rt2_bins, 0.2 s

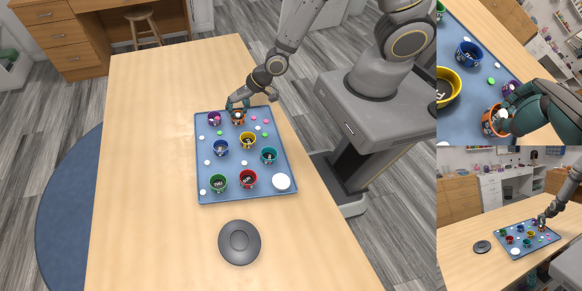R 441 -76 52, 0 0 -100, 97 -24 0, 14, tips 12 26 104, 20 52 105, 5 53 105. Base. Camera 597 437 606, -8 -58 -81, -97 23 -6

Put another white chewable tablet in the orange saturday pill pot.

0 127 128 127 128 128 128 217 128 128 128 128 128 128 128 128 128 128 128 128
